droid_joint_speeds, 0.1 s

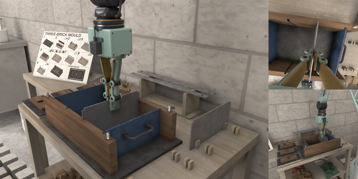R joints 6 30 125 -1 26 0, 631 -68 134, 0 0 -100, -10 -100 0, 3. Torso joints 159. Base. Camera 164 -610 448, 68 65 -35, 69 -73 -2

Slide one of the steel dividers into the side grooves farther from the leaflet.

[0.00, 0.11, 0.05, 0.00, -0.16, 0.00, 1.00, 0.000, 0.000, 0.000, 0.00]
